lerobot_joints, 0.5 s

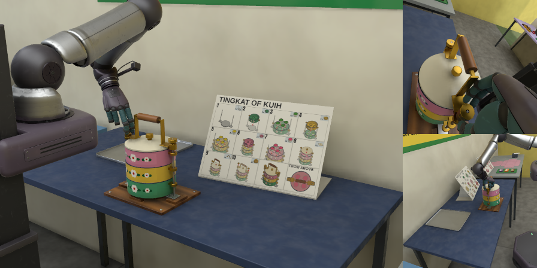R joints 2 71 57 86 115 -99 19, 469 155 210, 15 -10 -98, -55 -83 0, 30, tips 15 24 125, 24 69 126, 7 69 126, -10 40 66, -22 39 60. Torso joints 836. Base. Camera -583 -958 659, 75 58 -30, 61 -79 -1
{"j1.pos": 2.4, "j2.pos": 71.4, "j3.pos": 57.4, "j4.pos": 86.0, "j5.pos": 115.3, "j6.pos": -99.0, "j7.pos": 18.6, "grip.pos": 31, "thumb_x.pos": 14.8, "thumb_y.pos": 24.2, "thumb_z.pos": 124.7, "index_x.pos": 24.2, "index_y.pos": 69.1, "index_z.pos": 125.6, "middle_x.pos": 6.6, "middle_y.pos": 69.1, "middle_z.pos": 125.9, "ring_x.pos": -9.9, "ring_y.pos": 40.2, "ring_z.pos": 66.1, "little_x.pos": -21.5, "little_y.pos": 39.0, "little_z.pos": 59.7, "t1.pos": 835.8, "forward.pos": 0.0, "left.pos": 0.0, "turn_left.pos": 0.0}

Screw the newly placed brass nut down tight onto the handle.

{"j1.pos": 2.6, "j2.pos": 72.1, "j3.pos": 57.4, "j4.pos": 83.8, "j5.pos": 118.0, "j6.pos": -99.6, "j7.pos": 21.9, "grip.pos": 8, "thumb_x.pos": 15.2, "thumb_y.pos": 32.7, "thumb_z.pos": 123.6, "index_x.pos": 23.3, "index_y.pos": 62.4, "index_z.pos": 125.3, "middle_x.pos": 6.2, "middle_y.pos": 62.4, "middle_z.pos": 124.8, "ring_x.pos": -9.9, "ring_y.pos": 40.2, "ring_z.pos": 66.2, "little_x.pos": -21.5, "little_y.pos": 39.3, "little_z.pos": 59.7, "t1.pos": 835.8, "forward.pos": 0.1, "left.pos": 0.0, "turn_left.pos": 0.0}
